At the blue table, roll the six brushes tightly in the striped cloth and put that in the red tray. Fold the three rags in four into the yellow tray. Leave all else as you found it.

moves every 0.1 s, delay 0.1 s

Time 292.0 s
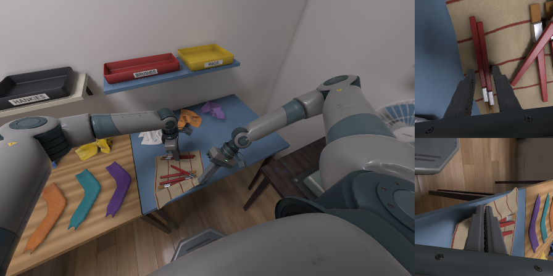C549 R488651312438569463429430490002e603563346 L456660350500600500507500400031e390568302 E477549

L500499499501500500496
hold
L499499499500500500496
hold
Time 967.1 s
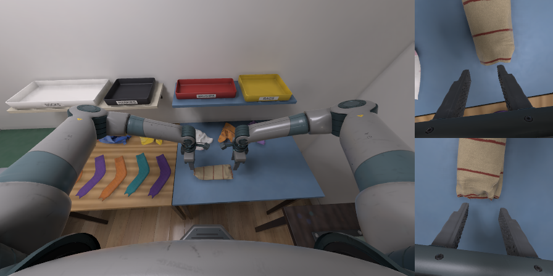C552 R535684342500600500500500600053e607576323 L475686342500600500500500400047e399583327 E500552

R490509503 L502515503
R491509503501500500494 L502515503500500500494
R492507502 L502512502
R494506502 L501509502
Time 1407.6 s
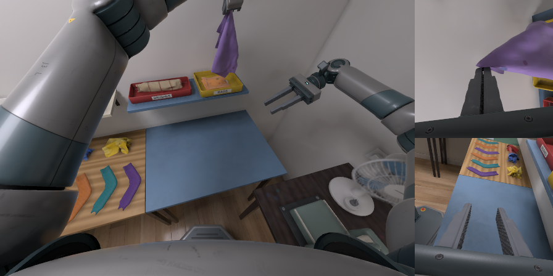C552 R563600367415550481475495597045e639569297 L515532437497557582514582444002e451519333 E500552

hold
hold
hold
hold
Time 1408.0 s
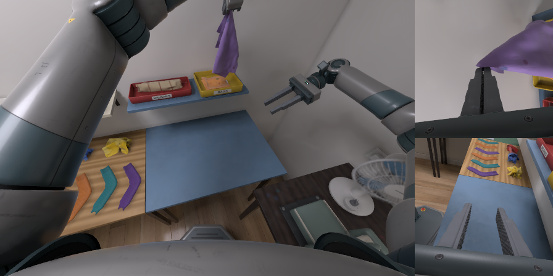C552 R563600367415550481475495597045e639569297 L515532437497557582514582444002e451519333 E500552

hold
hold
hold
hold
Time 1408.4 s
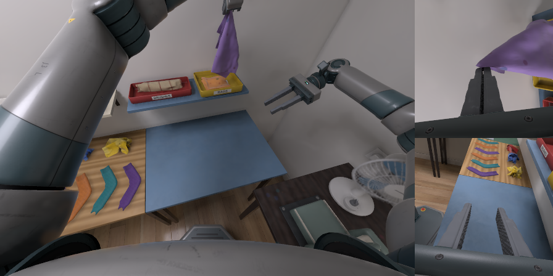C552 R563600367415550481475495597045e639569297 L515532437497557582514582444002e451519333 E500552

hold
hold
hold
hold
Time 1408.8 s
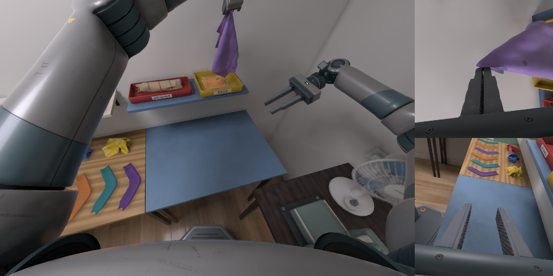C552 R563600367415550481475495597045e639569297 L515532437497557582514582444002e451519333 E500552

hold
hold
hold
hold
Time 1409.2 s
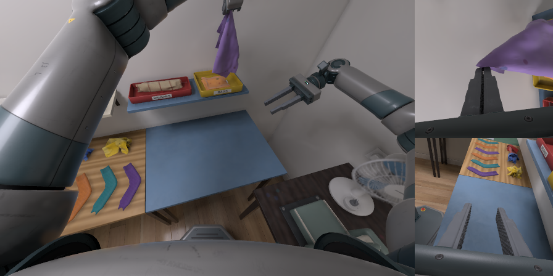C552 R563600367415550481475495597045e639569297 L515532437497557582514582444002e451519333 E500552

hold
hold
hold
hold
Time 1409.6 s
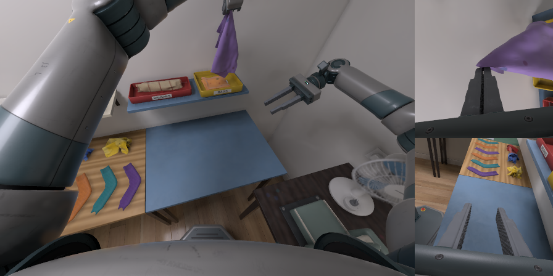C552 R563600367415550481475495597045e639569297 L515532437497557582514582444002e451519333 E500552

hold
hold
hold
hold
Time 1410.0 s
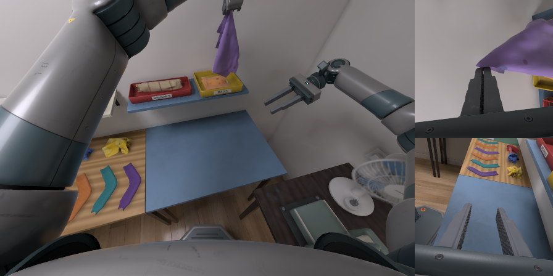C552 R563600367415550481475495597045e639569297 L515532437497557582514582444002e451519333 E500552

hold
hold
hold
hold
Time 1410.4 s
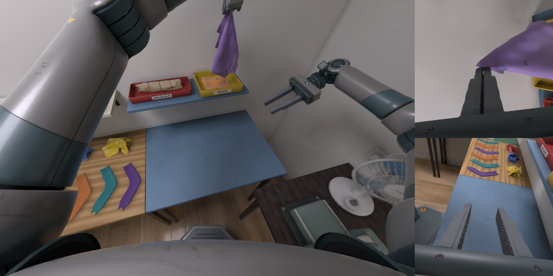C552 R563600367415550481475495597045e639569297 L515532437497557582514582444002e451519333 E500552

hold
hold
hold
hold
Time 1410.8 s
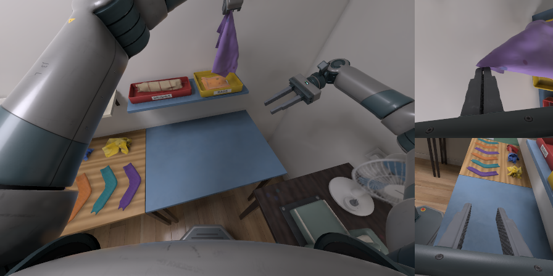C552 R563600367415550481475495597045e639569297 L515532437497557582514582444002e451519333 E500552

hold
hold
R496500498499499501500 L497495491498499501500
R494501497498497501500 L496490484497498503500
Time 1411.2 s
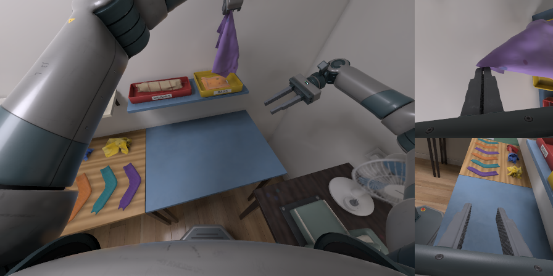C552 R563600367415550481475495597045e639569297 L515532437497557582514582444002e451519333 E500552

R491502497496496502500 L495486476495496505500
R490503496496495503500 L495485472494495506500
R488504496496496503500 L494487469493496507500
R488504496497496503500 L494489467493497507500
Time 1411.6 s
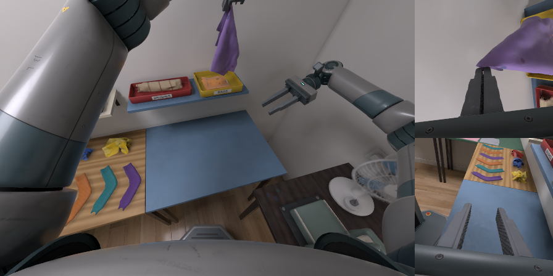C552 R561601366415546475471499596045e636571300 L514528429490561578512579440002e453514331 E500552

R487504496497497503500e489505511 L493495465493499507500
R487505496498497503500 L491498463492501506500e493490497
R487505495498498503500 L488502460491504506500e485491499
R486505495499499504500 L487503457490507507500
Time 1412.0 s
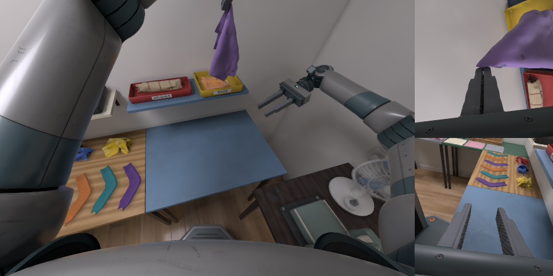C552 R556603366414542470467501594045e633573302 L511527417484567573505574433002e452510329 E500552

R485506495499499504500 L486504455489509507500
R485507495499499504500 L486504455489511507500
R485506495499499504500 L486505456488512507500e474489496
R485506495499499504500 L486507458488512507500e475481492
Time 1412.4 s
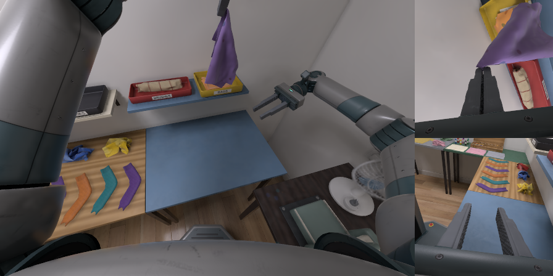C552 R552606364413537468465500594045e631576303 L507528402486574566491565425002e442507329 E500552

R485505495499499504500 L486508460488512507500e477479490
R485504494499499504500 L486510461488512507500e478482490
R485504495498499504500 L486513462488513507500e478486491
R485504495498499504500 L486516463488515507500e479494495
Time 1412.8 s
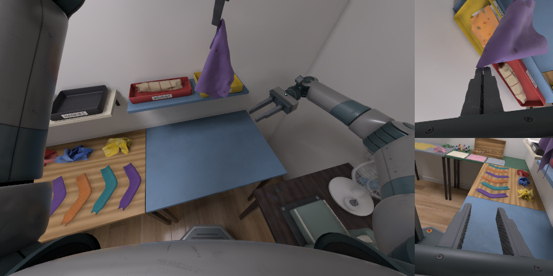C552 R547608363412532466464500593045e630580304 L503532388488581557473553419002e433500326 E500552

R485504496499499503500 L485519464488516507500e479498497
R485504496499499503500 L485521465487517507500e479497496
R485504495499499503500 L485522466487517507500e481499497
R486504495498499504500 L485523467488517507500
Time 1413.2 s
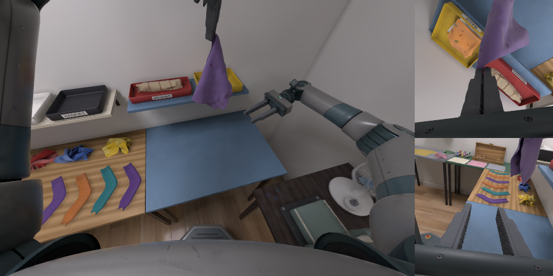C552 R542610362411527464463500593045e628583305 L498539375491588547452537420002e424497323 E500552

R486503495e490516502 L486524468488517507500
R486502496499500503500e489517502 L486524470489517506500
R485503495499499503500 L487522473490517505500
R486502495499499503500 L487521475491517504500
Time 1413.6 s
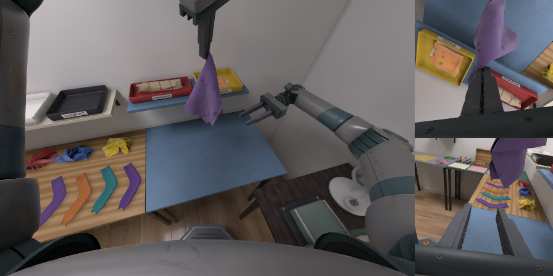C552 R537612361410523463462500593045e625588305 L493548365492593536433522429002e417500324 E500552

R486502495499499503500 L488520477491517503500
R486501495499500503500 L489519479491517503500
R485502496499500502500 L489519480491517503500
R485501496499499502500 L489519480492518502500
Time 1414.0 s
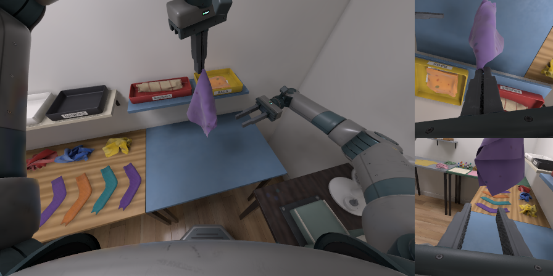C552 R532613359410519462461500592045e623592306 L490555357495596527419512443002e411505325 E500552

R485501496499499502500e487513504 L489520481492518502500
R485501495499499503500e487516503 L489520481492518501500
R484501495 L490520482492519501500
R485500496499499502500 L490519482492519501500
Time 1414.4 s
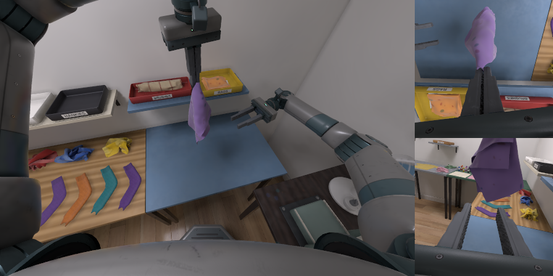C552 R527614358410516460460500592045e620595306 L486563350498598518408505462002e405512326 E500552

R485500496499499502500 L490519483493518501500e488518503
R486501495499499502500 L490519484493517501500e489517502
R487501495499500502500 L491517485493516501500
R488500496499500502500 L492516486493515501500
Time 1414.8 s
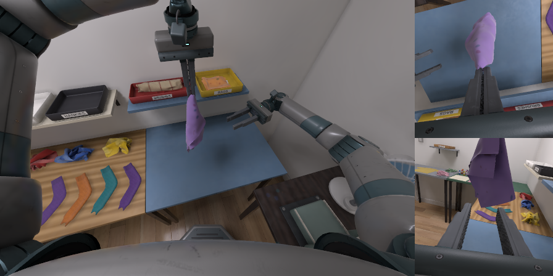C552 R522614357410513459459500591045e617598307 L483570345500600509401501484002e401518327 E500552

R489500497 L493514488494514501500
R490500497500499501500 L494512489495512500500
R491500497500499501500 L494510491496510500500
R493499497 L495507492497508500500
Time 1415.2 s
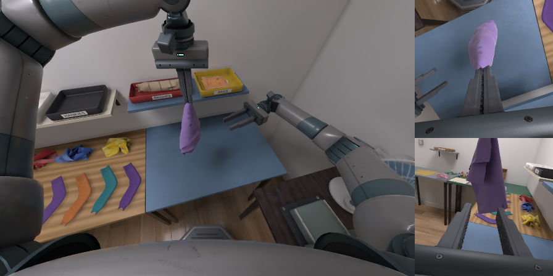C552 R519615357410511459458500591045e615600307 L481575341500600502400500501002e398523328 E500552

L496504494
R498499498
hold
hold
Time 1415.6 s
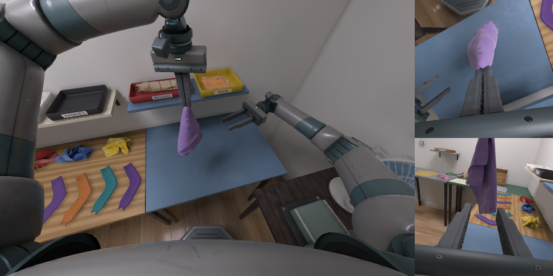C552 R517615356410511458458500591045e614601307 L480577340500600500400500506002e397525328 E500552

hold
hold
L500499499
hold
